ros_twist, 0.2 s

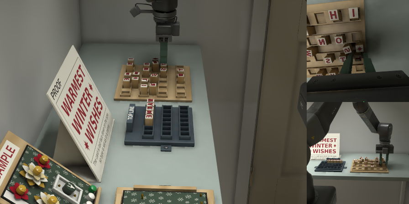R 521 -371 40, 0 0 -100, 0 -100 0, 27. Base. Camera 501 1077 597, 3 -90 -44, -100 -4 1

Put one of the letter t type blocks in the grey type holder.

twist: {linear: {x: -0.001, y: 0.002, z: -0.009}, angular: {x: 0.00, y: 0.00, z: 0.00}}
gripper: {position: 0.010}
cmd_vel: {linear: {x: 0.000, y: 0.000}, angular: {z: 0.00}}
